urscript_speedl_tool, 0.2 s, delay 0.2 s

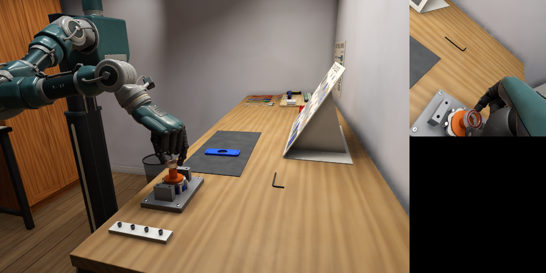R -92 228 569, 0 100 1, 95 0 -32, 14, tips 15 28 125, 14 69 126, 7 45 62, -10 43 56, -22 42 51. Base. Camera 318, -2 30 96, 100 6 0

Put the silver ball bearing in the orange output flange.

speedl(in_tool([-0.001, 0.004, 0.023, 0.09, 0.01, 0.00]), a=5)
rq_move(254)
set_thumb([0.000, 0.000, 0.000])
set_index([0.000, 0.000, 0.000])
set_middle([0.000, 0.000, 0.000])
set_ring([0.000, 0.000, 0.000])
set_little([0.000, 0.000, 0.000])
set_base([0.000, 0.000, 0.00])
